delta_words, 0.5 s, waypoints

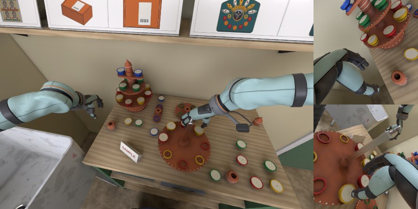R 138 393 251, 5 99 9, -99 4 14, 49, tips 12 8 105, 18 70 106, 3 70 105. L -263 407 337, 0 100 0, -5 0 -100, 49, tips 13 -9 104, 18 -70 106, 3 -70 105. Base. Camera 1292, -1 74 67, 100 1 0

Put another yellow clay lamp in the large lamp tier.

R left 112 up 12 away 26 tipaway 6 cw 7 tipright 1 open 1t500500500i500500500m500500500 L left 1 down 1 away 1 tipaway 0 close 1t500500500i500501500m500501500 B500500500
